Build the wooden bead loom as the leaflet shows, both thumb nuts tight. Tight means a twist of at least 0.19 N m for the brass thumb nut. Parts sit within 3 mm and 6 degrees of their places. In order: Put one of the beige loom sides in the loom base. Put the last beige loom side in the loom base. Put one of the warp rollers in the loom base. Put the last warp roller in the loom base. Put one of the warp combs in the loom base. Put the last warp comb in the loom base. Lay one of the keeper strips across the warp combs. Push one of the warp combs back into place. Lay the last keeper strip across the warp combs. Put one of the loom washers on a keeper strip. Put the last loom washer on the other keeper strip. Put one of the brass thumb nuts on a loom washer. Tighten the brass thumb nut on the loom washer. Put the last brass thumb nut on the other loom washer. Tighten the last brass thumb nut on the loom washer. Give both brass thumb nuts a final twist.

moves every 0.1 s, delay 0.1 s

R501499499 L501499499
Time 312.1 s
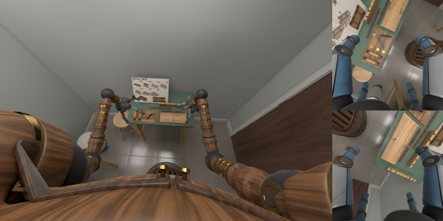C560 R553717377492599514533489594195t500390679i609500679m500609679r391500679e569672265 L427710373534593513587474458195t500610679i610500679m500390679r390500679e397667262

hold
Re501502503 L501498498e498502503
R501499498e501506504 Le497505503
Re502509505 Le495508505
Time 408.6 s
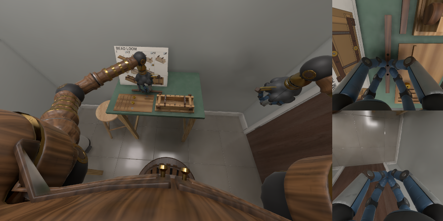C560 R641631343518595525570469564005t500487678i511500679m500512678r488500678e671584232 L458673404500600503567502425015t500517677i517498677m501482676r481502677e381607331

L515451490514500498500e488483499
L525452485517500498500t500496498
L536460482514500498500
L545469480509500498500e519493516
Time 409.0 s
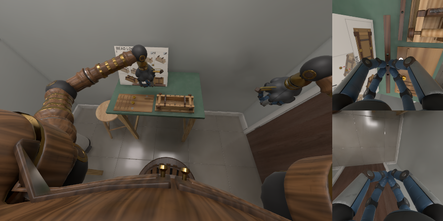C560 R641631343518595525570469564005t500487678i511500679m500512678r488500678e671584233 L469653399502597525567517428014t500517677i516497676m502483676r482503676e377601332

L551478478503500499500e530493523
L553485477498500499500e538496525
L554492477493500500500e546498526
L553497478488500501500e553494527
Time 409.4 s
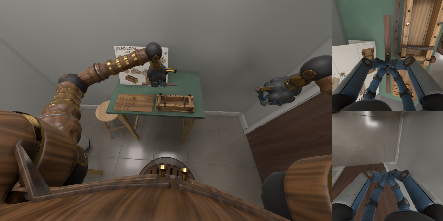C560 R641631343518595525570469564005t500487678i511500679m500512678r488500678e671584233 L493645390503597524567515428014t500517677i516497676m502483676r482503676e393599342

L551502479484501502500e550483526
L545506481484501502500e549482522
L534511486489500501500e538497512
L523516490494500500500e525506505
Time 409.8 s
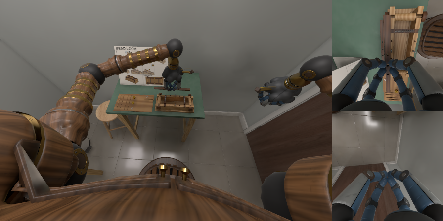C560 R640631343518595525570469564005t500487678i511500679m500512678r488500678e671584232 L512649381500600503567502425014t500517677i516497676m502483676r482503676e413594351

L510516494e513508501
L502513497
L499508499500500499500
L499504500
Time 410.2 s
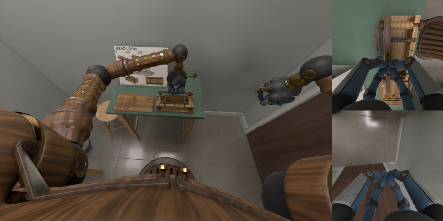C560 R640631343518595525570469564005t500487678i511500679m500512678r488500678e671584232 L516655380500600500567500425014t500517677i516497676m502483676r482503676e416597351

L499502500
L499501499
hold
hold
hold
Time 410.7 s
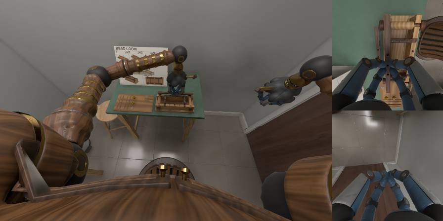C560 R641631343518595525570469564005t500487678i511500679m500512678r488500678e671584232 L516656380500600500567500425014t500517677i516497676m502483676r482503676e416597351

hold
L498499500499501499500
hold
L498501500499501499500
L498503500
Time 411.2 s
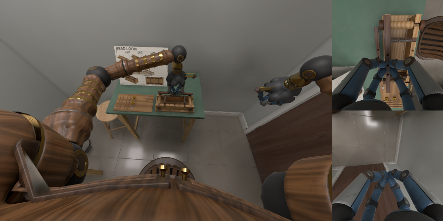C560 R641631343518595525570469564005t500487678i511500679m500512678r488500678e671584232 L515656380501600499566498425014t500517677i516497676m502483676r482503676e415598351

L498504500
L499504499
L499504499
L499505498
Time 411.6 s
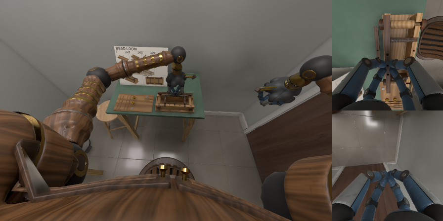C560 R641631343518595525570469564005t500487678i511500679m500512678r488500678e671584232 L515657381502600499566498424013t500516677i516496676m502483676r483503676e415599350

L498507498
L499498499
hold
hold
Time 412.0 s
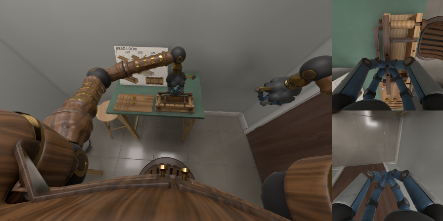C560 R641631343518595525570469564005t500487678i511500679m500512678r488500678e671584232 L515657381502600499566498424012t500516676i516496676m503483676r484504675e415599350

hold
hold
hold
L498499499500500499500
hold
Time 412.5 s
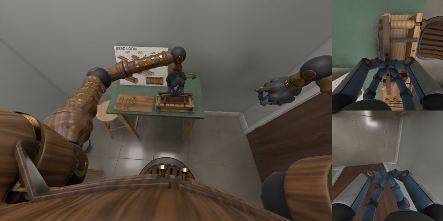C560 R641631343518595525570469564005t500487678i511500679m500512678r488500678e671584232 L515657380502600499565498424012t500516676i516496676m503484676r484504675e415599350

L498498498501501498500
L499497498502501498500
L499497499502501498500
L499498499501501498500
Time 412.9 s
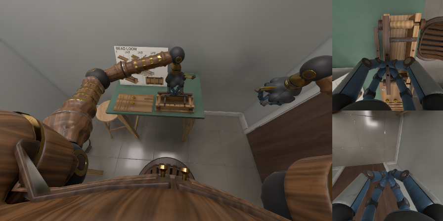C560 R641631343518595525570469564005t500487678i511500679m500512678r488500678e671584232 L515657380504600500565498424012t500516676i516496676m503484676r484504675e413600349

L498500499501501498500
L498503499
L499504499
L499504499
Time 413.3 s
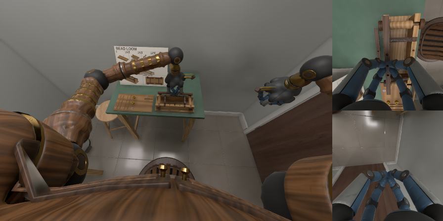C560 R641631343518595525570469564005t500487678i511500679m500512678r488500678e671584232 L515657380506600501564497423012t500516676i516496676m503483676r484504675e412601349

L499506498
L498507499
L498505499
L499505499
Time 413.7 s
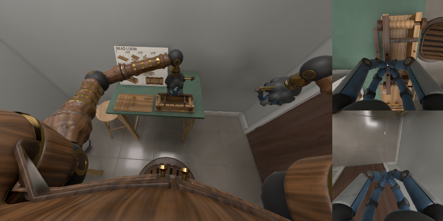C560 R641631343518595525570469564005t500487678i511500679m500512678r488500678e671584232 L515660380506600501564497423012t500516676i516496676m503484676r484504675e411603348

L499505499
L498505499
L498506499
L499499499
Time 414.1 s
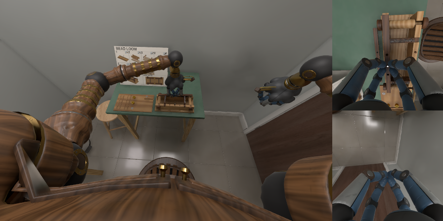C560 R641631343518595525570469564005t500487678i511500679m500512678r488500678e671584233 L515661380507600501564497423012t500516676i516496676m503484676r484504675e411604348

hold
hold
hold
hold
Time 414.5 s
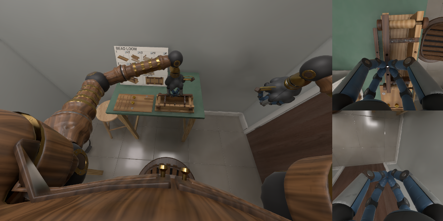C560 R641631343518595525570469564005t500487678i511500679m500512678r488500678e671584232 L515661380506600501564497423012t500516676i516496676m503484676r484504675e412604348

hold
hold
L498500500
L499501500
L499502499
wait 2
L499501499
L498500499
hold
L499499499
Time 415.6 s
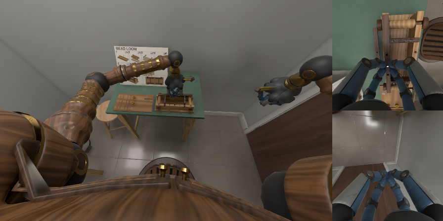C560 R641631343518595525570469564005t500487678i511500679m500512678r488500678e671584233 L515661380506600501564497423012t500516676i516496676m503484676r484504675e411604348

L499498500
L498499500
L498501500
L498502500
hold
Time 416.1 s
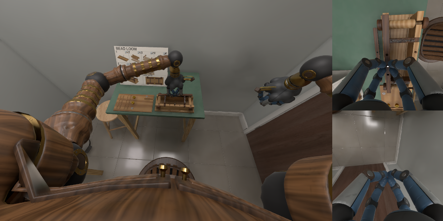C560 R641631343518595525570469564005t500487678i511500679m500512678r488500678e671584233 L515661380506600501564497423012t500516676i516496676m503484676r484504675e411604348

hold
L499501500
L500500500
L499500499
L499501499
hold
L499502500
L499502499
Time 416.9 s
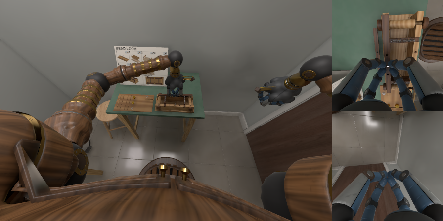C560 R641631343518595525570469564005t500487678i511500679m500512678r488500678e671584233 L515661380506600501564497423012t500516676i516496676m503484676r484504675e412604348

L500501498
L500500498
L500500498
L499499497
L499499496
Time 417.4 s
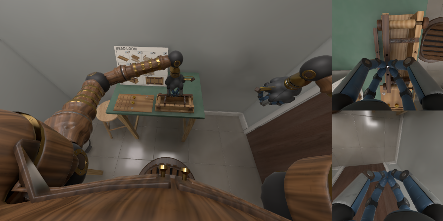C560 R641631343518595525570469564005t500487678i511500679m500512678r488500678e671584232 L515661380506600501564497423012t500516676i516496676m503484676r484504675e412604348

hold
L498498499
hold
L499499498
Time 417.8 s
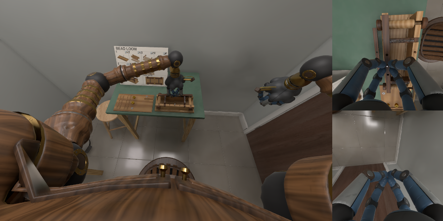C560 R641631343518595525570469564005t500487678i511500679m500512678r488500678e671584232 L515661379506600501564497423012t500515676i516496676m503483676r484504675e411604348

L499501498
L499502499
L499502499
L499503499
L498502499
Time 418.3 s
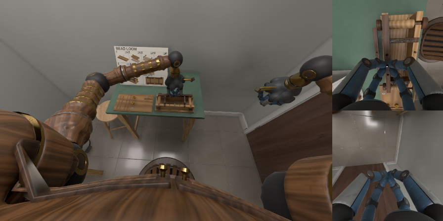C560 R641631343518595525570469564005t500487678i511500679m500512678r488500678e671584233 L515661380506600502564497423012t500515676i516496676m503483676r484504675e412604348

L497501501
hold
L497500501
L498499502
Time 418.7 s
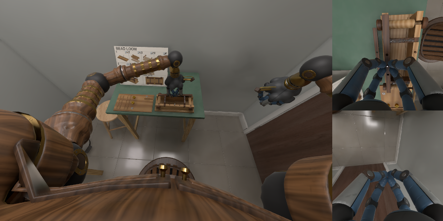C560 R640631343518595525570469564005t500487678i511500679m500512678r488500678e671584233 L515661380506600501564497423012t500516676i516496676m503484676r484504675e411604348

L499499501
L499500499
L499501499
hold
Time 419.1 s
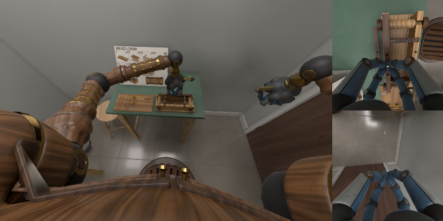C560 R641631343518595525570469564005t500487678i511500679m500512678r488500678e671584233 L515661380506600501564497423012t500516676i516496676m503484676r484504675e412604348

L499502499
L498502500
L499501501
L500500501
hold
L500499501
L500499500
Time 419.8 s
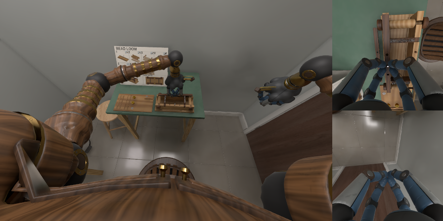C560 R641631343518595525570469564005t500487678i511500679m500512678r488500678e671584233 L515661380506600501564497423012t500516676i516496676m503484676r484504676e412604348

L500500499
hold
L499501499
hold
L500502499
L501501499
L501500498
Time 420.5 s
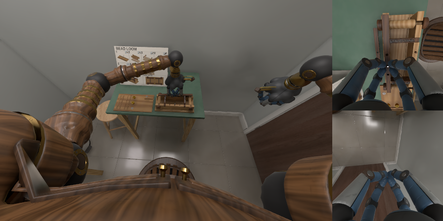C560 R641631343518595525570469564005t500487678i511500679m500512678r488500678e671584233 L515661380506600501564497423012t500516676i516496676m503484676r484504675e412604348

L501500498
L501499498
L500498497
L499499497
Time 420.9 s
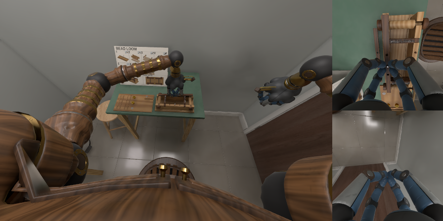C560 R641631343518595525570469564005t500487678i511500679m500512678r488500678e671584232 L516661380506600501564497423012t500515676i516495676m503483676r484504676e413604348

L499500498
L500501499
L500502499
L499503499
hold
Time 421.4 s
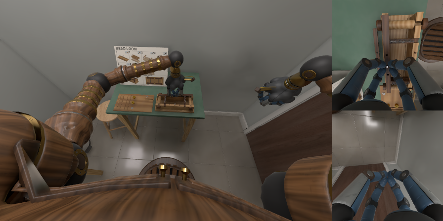C560 R641631343518595525570469564005t500487678i511500679m500512678r488500678e671584233 L515661380506600501564497423012t500515676i516495676m503483676r484504675e412605348

L499501498
hold
L498500498
L496499497
hold
L499500499
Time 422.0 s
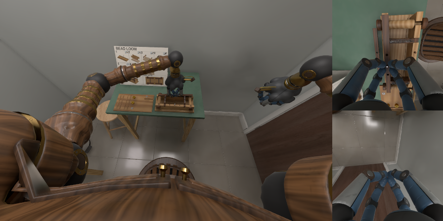C560 R641631343518595525570469564005t500487678i511500679m500512678r488500678e671584232 L515661379506600502564497423012t500515676i516495676m503483676r484504675e411605347

L500501500
L500502500
hold
L499503499
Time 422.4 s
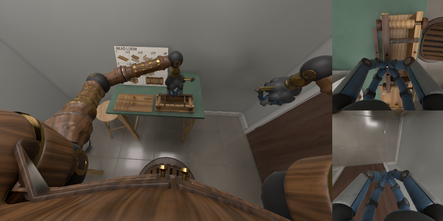C560 R641631343518595525570469564005t500487678i511500679m500512678r488500678e671584233 L515661380506600501564497423012t500515676i516495676m503483676r484504675e412605348

hold
L497501500
hold
hold
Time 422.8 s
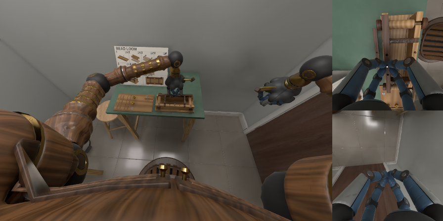C560 R641631343518595525570469564005t500487678i511500679m500512678r488500678e671584233 L515661380506600501564497423012t500515676i516496676m503483676r484504675e412605347

L499501499
hold
L499502499
hold
L497501501
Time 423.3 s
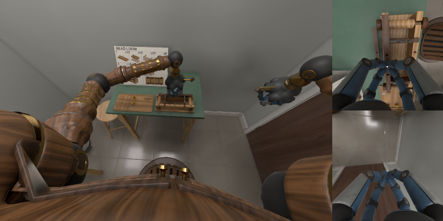C560 R641631343518595525570469564005t500487678i511500679m500512678r488500678e671584233 L515661380506600501564497423012t500515676i516495676m503483676r484504675e412605347

hold
L497500501
L497499502
L498499501
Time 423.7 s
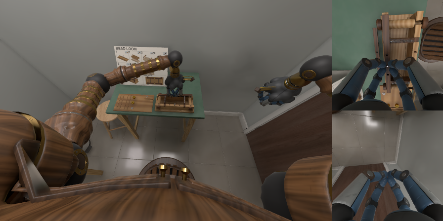C560 R641631343518595525570469564005t500487678i511500679m500512678r488500678e671584233 L515661380506600501563497423012t500516676i516496676m503484676r484504675e411605347

L499500499
L499501499
L499502499
hold
L498502500
L499501501
